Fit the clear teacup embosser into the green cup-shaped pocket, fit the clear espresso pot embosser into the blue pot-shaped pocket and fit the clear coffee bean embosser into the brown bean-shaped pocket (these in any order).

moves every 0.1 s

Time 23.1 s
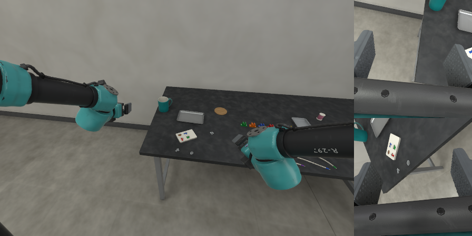C539 R562615347504559581569557455094 L433597396507542590599505490094

L500500500500500500470
L504501500500498498500
L510503500500494495500
L518507500499490492500
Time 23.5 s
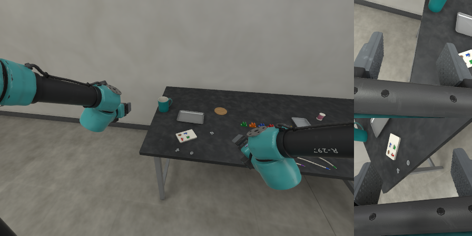C539 R562615347504559581569557455094 L435598396503542591600500496068

L524511501498487490500
L529515501496485490500
L532519501495484490500
L534524501494484491500
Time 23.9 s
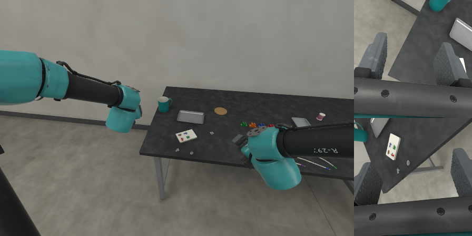C539 R562615347504559581569557455094 L446604396492547588598487516064

L535528501493484492500
L537532501491484493500
L538534500490485495500
L537537500490485496500
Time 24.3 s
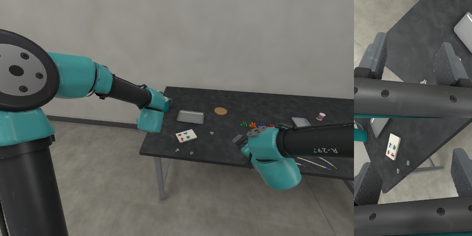C539 R562615347504559581569557455094 L464619396476561576588481543064

L537539501490485497500
L537541501490485498500
L535541500490486499500
L534543500490487499500
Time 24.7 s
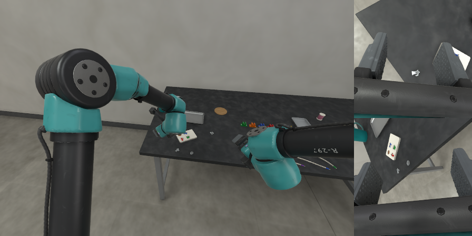C539 R562615347504559581569557455094 L480637397462572559575487564064

L532544500490488499500
L530545500491489500500
L527547501492490501500
L521543501493492501500
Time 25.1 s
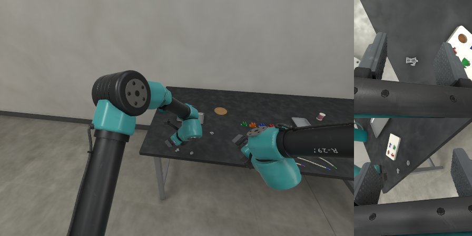C539 R562615347504559581569557455094 L491655397454578543565496576064

L512533500495496501500
L506521500497498500500
L502509500
hold
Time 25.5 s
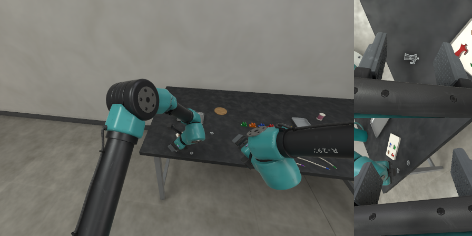C539 R562615347504559581569557455094 L495665397452579537561500579064

hold
L501504501500501500469
L502509501
L502513501
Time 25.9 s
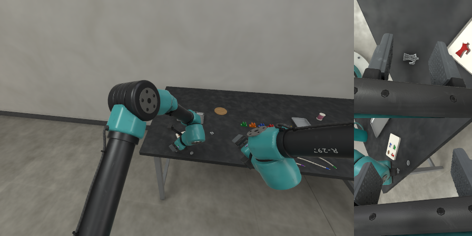C539 R562615347504559581569557455094 L495667397452579538562500579045

L502514501
L502512501
L501508501
L500504500
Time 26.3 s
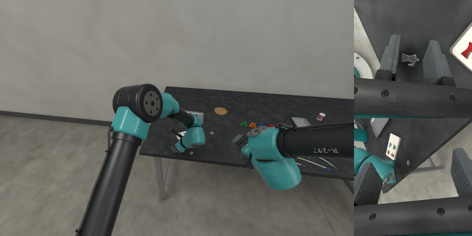C539 R562615347504559581569557455094 L496671397452579538562500579033

L499502500
hold
hold
hold
L500500500500500501489
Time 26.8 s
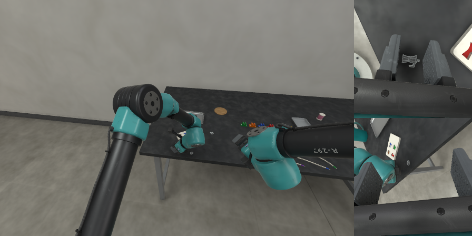C539 R562615347504559581569557455094 L496672397452579538562500579033

hold
hold
hold
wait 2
L504490506500503499500
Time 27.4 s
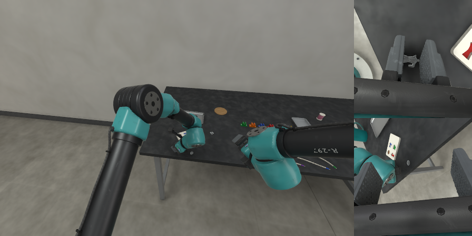C539 R562615347504559581569557455094 L496672397452579538562500579024

L508480513500507499500
L513480523500513500500
L518487530500517500500
L520493533500518500500
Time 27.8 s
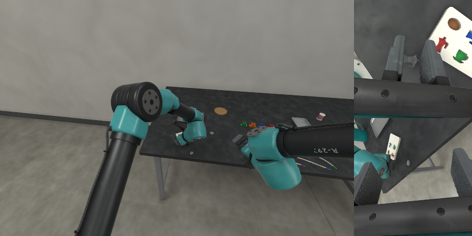C539 R562615347504559581569557455094 L501665406459579545575500567024

L520497533500518500500
L520501533500518500500
L519504532500518500500
L516507526500515499500
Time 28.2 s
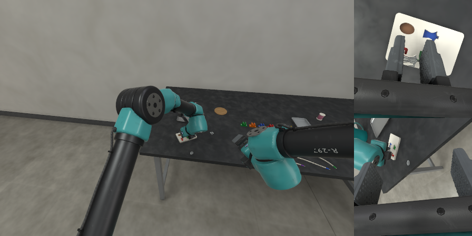C539 R562615347504559581569557455094 L510664420472579554589501545024

L511509518500511499500
L505506509
L501503503
L500500500501501500500
